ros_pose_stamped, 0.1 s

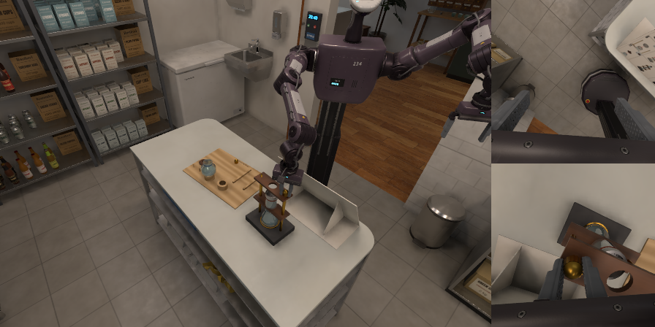R 658 -190 286, 0 0 -100, -13 -99 0, 23. L 482 395 535, 0 0 -100, 0 -100 0, 110. Base. Camera 1441 -170 1087, -74 -18 -65, -23 97 0
right_pose: {position: {x: 0.6578, y: -0.1897, z: 0.2858}, orientation: {x: -0.998, y: 0.064, z: 0.001, w: 0.001}}
right_gripper: {position: 0.0227}
left_pose: {position: {x: 0.4822, y: 0.3949, z: 0.5345}, orientation: {x: 1.000, y: 0.000, z: -0.001, w: 0.000}}
left_gripper: {position: 0.1100}
base: {forward: 0.0000, left: 0.0000, turn_left: 0.000}

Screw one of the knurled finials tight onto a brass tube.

right_pose: {position: {x: 0.6581, y: -0.1902, z: 0.2862}, orientation: {x: -0.974, y: 0.228, z: 0.001, w: 0.001}}
right_gripper: {position: 0.0380}
left_pose: {position: {x: 0.4823, y: 0.3952, z: 0.5342}, orientation: {x: 1.000, y: 0.000, z: -0.001, w: 0.001}}
base: {forward: 0.0000, left: -0.0001, turn_left: 0.000}
